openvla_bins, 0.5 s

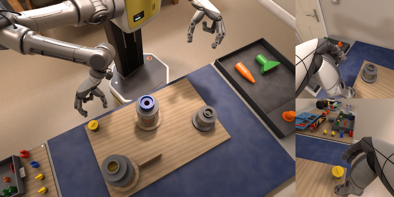R -217 44 765, 18 78 60, -94 32 -13, 67, tips 12 9 134, 26 93 135, 7 92 135, -11 44 72. L 199 -208 679, -11 83 55, -96 -24 16, 71, tips 11 -7 134, 25 -95 136, 7 -95 135, -11 -43 71. Camera 1626, -3 -46 -88

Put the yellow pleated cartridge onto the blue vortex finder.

106 143 146 128 140 147 165 128 128 128 128 128 128 128 128 128 128 128 128 128 128 128 128 128 128 176 128 128 128 128 128 128 128 128 128 128 128 128
